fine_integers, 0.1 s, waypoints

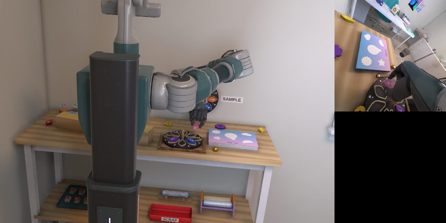R 476 -237 72, -8 3 -100, -57 -82 2, 12, tips 15 28 124, 15 65 125, 7 45 64, -10 42 58, -22 41 52. Base. Camera -934 -203 639, 94 7 -34, 9 -99 5
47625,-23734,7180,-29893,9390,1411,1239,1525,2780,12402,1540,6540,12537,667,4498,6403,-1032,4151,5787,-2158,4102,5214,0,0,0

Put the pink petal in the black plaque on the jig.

49382,-19231,5975,-30867,5917,1695,0,1525,3536,12257,1635,5771,12349,667,4500,6394,-1050,4170,5776,-2093,4025,5257,-1,-3,6
